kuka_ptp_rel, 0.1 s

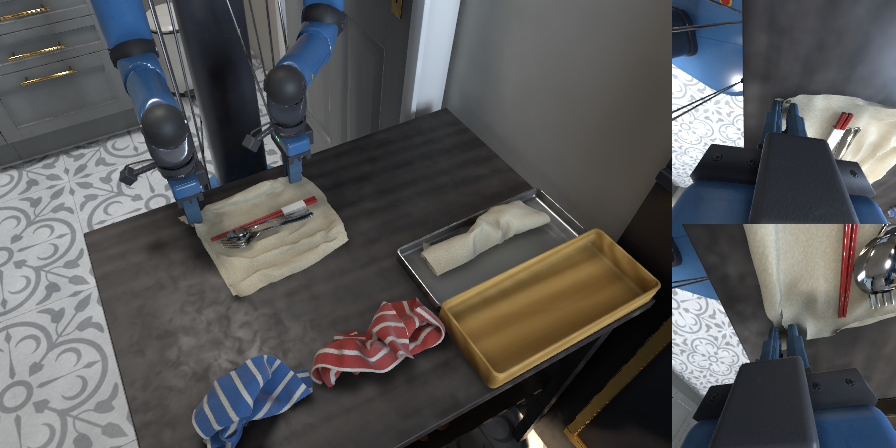R joints 2 -13 116 0 -103 -92, 352 -227 14, 0 0 -100, 100 0 0, 12. L joints -39 -3 106 0 -103 129, 341 0 13, 0 -1 -100, 100 0 0, 10. Torso joints 650. Base. Camera 1106 -290 790, -58 30 -76, 46 89 -1

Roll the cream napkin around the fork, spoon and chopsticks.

R: PTP_REL {A1 0.00, A2 -0.03, A3 0.05, A4 0.00, A5 0.00, A6 0.00}
R: GRIP(9.2)
L: PTP_REL {A1 -0.01, A2 -0.07, A3 0.05, A4 0.01, A5 0.16, A6 0.01}
L: GRIP(7.4)
